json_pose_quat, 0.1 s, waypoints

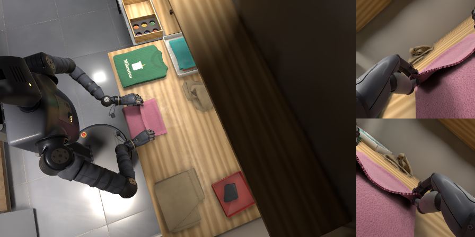R 468 -120 791, 63 14 -76, 74 17 65, 0, tips 16 45 122, 22 56 126, 4 55 124, -13 52 122, -27 54 109. L 464 97 791, 63 -13 -77, -75 15 -64, 0, tips 16 -47 121, 21 -58 126, 3 -55 124, -13 -52 122, -27 -55 109. Base. Camera 431 -467 2136, 17 27 -95, 94 -34 7
{"right": {"position": [0.468, -0.120, 0.791], "rotation": [0.215, 0.584, 0.736, 0.268], "gripper": 0.000, "thumb": [0.016, 0.045, 0.122], "index": [0.022, 0.056, 0.126], "middle": [0.004, 0.055, 0.124], "ring": [-0.013, 0.052, 0.122], "little": [-0.027, 0.054, 0.109]}, "left": {"position": [0.464, 0.097, 0.791], "rotation": [0.215, -0.597, 0.726, -0.265], "gripper": 0.000, "thumb": [0.016, -0.047, 0.121], "index": [0.021, -0.058, 0.126], "middle": [0.003, -0.055, 0.124], "ring": [-0.013, -0.052, 0.122], "little": [-0.027, -0.055, 0.109]}, "base": [0.000, 0.000, 0.000]}

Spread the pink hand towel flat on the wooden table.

{"right": {"position": [0.468, -0.120, 0.793], "gripper": 0.013, "thumb": [0.015, 0.031, 0.124], "index": [0.021, 0.061, 0.125], "middle": [0.004, 0.062, 0.125], "ring": [-0.013, 0.061, 0.122], "little": [-0.028, 0.063, 0.109]}, "left": {"position": [0.464, 0.096, 0.793], "gripper": 0.013, "thumb": [0.015, -0.030, 0.125], "index": [0.021, -0.061, 0.126], "middle": [0.004, -0.062, 0.125], "ring": [-0.013, -0.061, 0.122], "little": [-0.027, -0.063, 0.109]}, "base": [0.001, 0.000, 0.000]}
